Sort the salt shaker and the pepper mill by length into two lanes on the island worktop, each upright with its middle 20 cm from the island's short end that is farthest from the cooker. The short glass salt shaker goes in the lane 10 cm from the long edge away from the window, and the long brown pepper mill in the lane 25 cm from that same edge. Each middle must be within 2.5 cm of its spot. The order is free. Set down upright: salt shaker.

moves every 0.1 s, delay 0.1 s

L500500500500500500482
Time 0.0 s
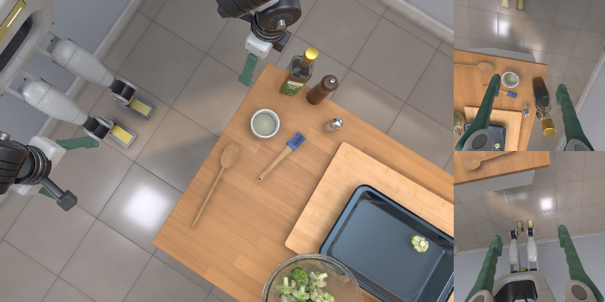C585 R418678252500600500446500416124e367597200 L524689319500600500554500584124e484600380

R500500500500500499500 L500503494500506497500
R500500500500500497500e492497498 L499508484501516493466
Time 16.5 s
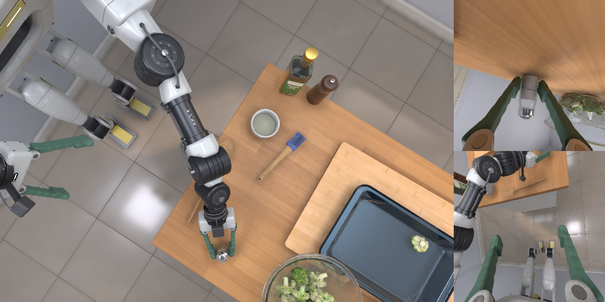C585 R419678252542591506452527417124e346602187 L500749187510562423599500513039e463682315

hold
hold
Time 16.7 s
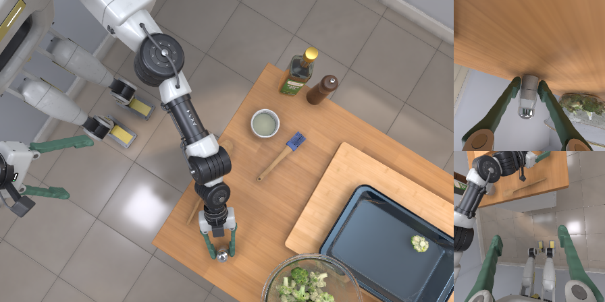C585 R419678252542591506452527417124e347602187 L500749187510562423599500513043e463682315

hold
hold
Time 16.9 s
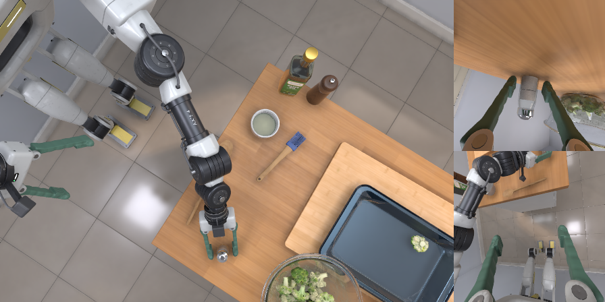C585 R420678252542591506452527417124e346602187 L501749187510562422599500513059e463682315

L499499502500500500525
L498494508
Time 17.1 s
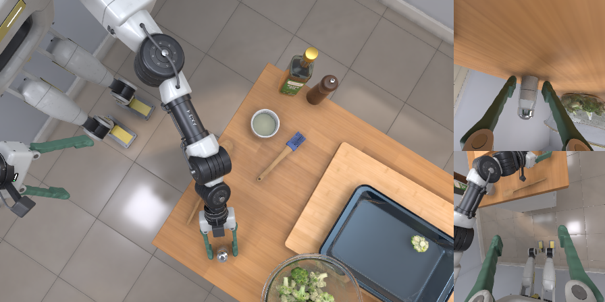C585 R420678252542591506452527417124e346602187 L500749187510562422599500513059e463682315

L499489513
L499486517e524512527
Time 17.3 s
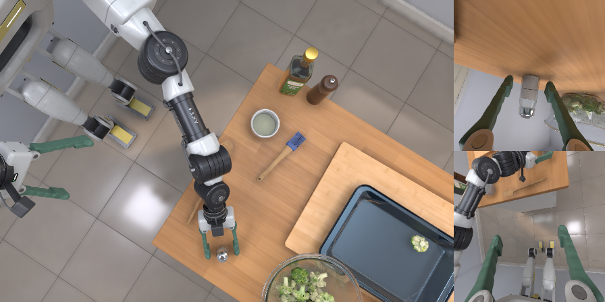C585 R419678252542591506452527417124e346602187 L500748189510563423599500513079e467684318

L497481521e522516530
L497475526e523514533
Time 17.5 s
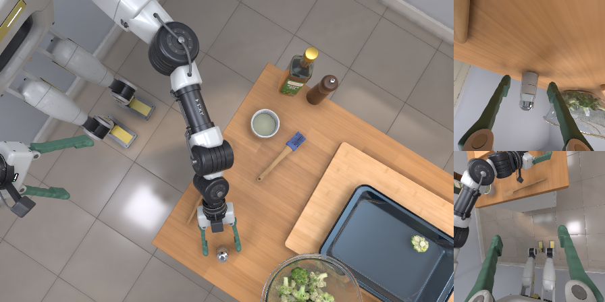C585 R420678252542591506452527417124e346602187 L500745192510563423599500513084e472686325

L497471529
L497468531
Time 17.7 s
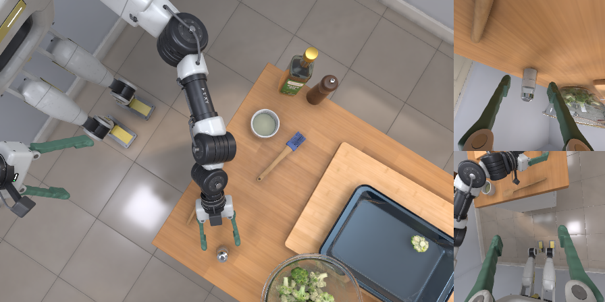C585 R420678252542591506452527417124e346603187 L499740198510562423599500513084e477690332

L497467529
L497468525
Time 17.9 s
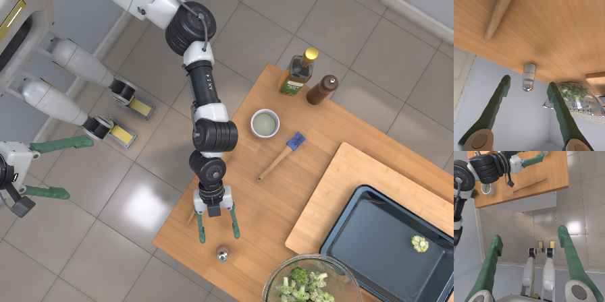C585 R420678252542591506452527417124e346603187 L498733205511562422599500513084e482691340

L497478517
L498491507
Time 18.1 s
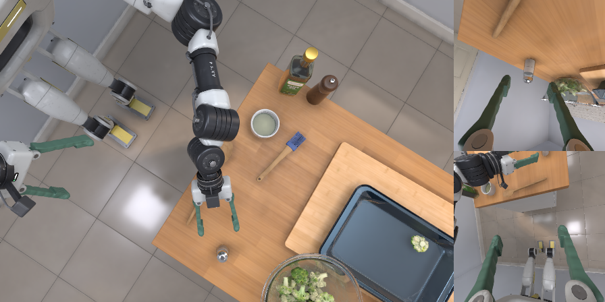C585 R420678252542591506452527417124e346602187 L498725210511562422599500513084e485690345

hold
hold
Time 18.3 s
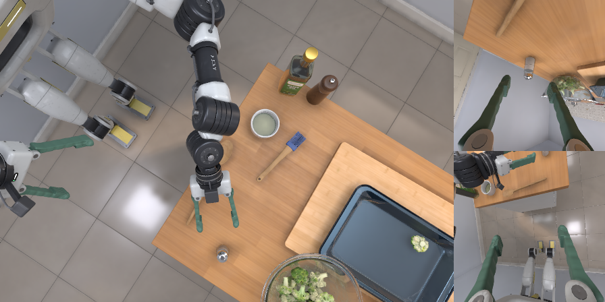C585 R419678252542591506452527417124e346602187 L497723212510562422599500513084e486689346

hold
hold
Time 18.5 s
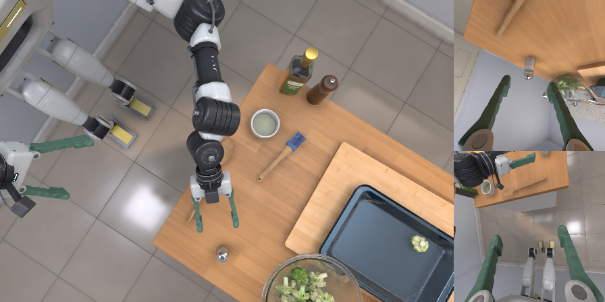C585 R420678252542591506452527417124e346602187 L497723212510562422599500513084e486689346

hold
L499500500
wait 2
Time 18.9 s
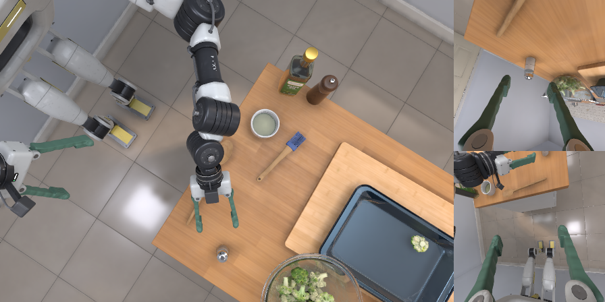C585 R420678252542591506452527417124e346602187 L497723212510562422599500513084e486689346

L502499501500501499496
L511495506501506493500
L522490511502512486493
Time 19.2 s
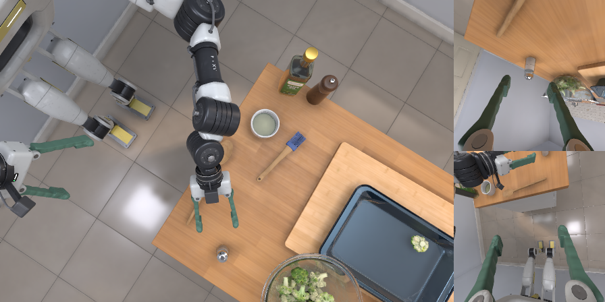C585 R420678252542591506452527417124e346602187 L497723212510562422599500512084e486689346

L533484517502518480500
L539482522502523476496
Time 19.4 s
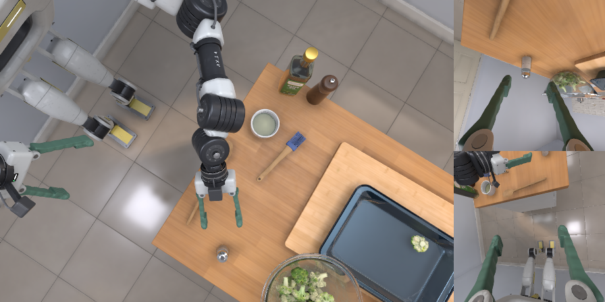C585 R419678252542591506452527417124e346602187 L502721215509562423599489503077e489686348

L542480525502525473500
L543480526501526472497e516467522
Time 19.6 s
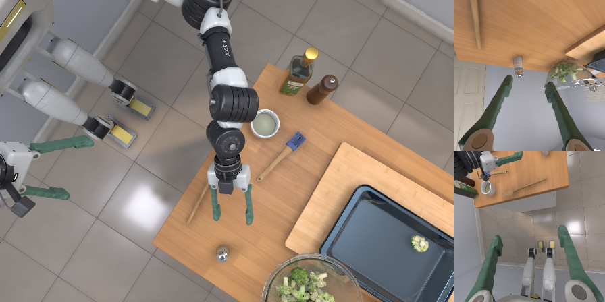C585 R420678252542591506452527417124e346602187 L510717219508562422595471486073e493680352

L544480526501526471500
L544480527501525471496
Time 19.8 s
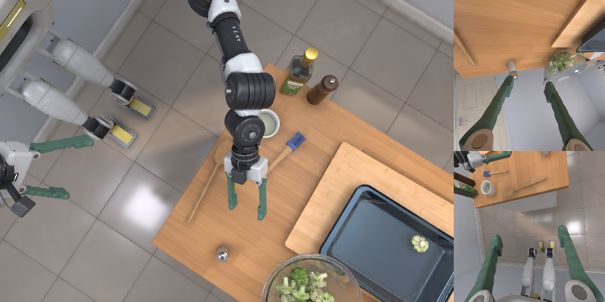C585 R420678252542591506452527417124e346602187 L519712225505562421582452468070e496673357

L543481528500525471500
L543482529500525471500
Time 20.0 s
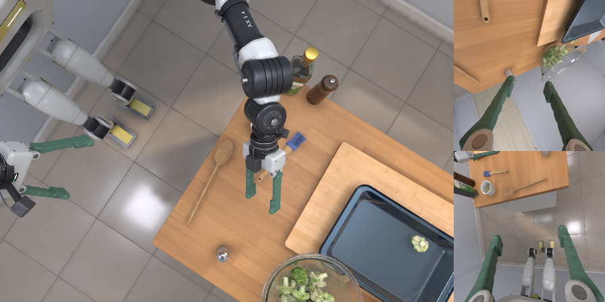C585 R420678252542591506452527417124e346602187 L529708231504561421562437454066e498666361

L542483530500525471500
L542483531500525471500
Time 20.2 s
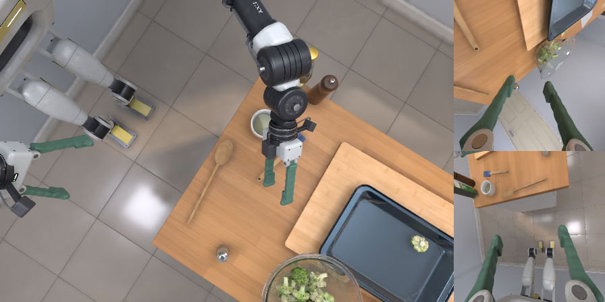C585 R420678252542591506452527417124e346602187 L538704237502560420537425444066e500660364

L540484533499524471500
L539485534499524472500
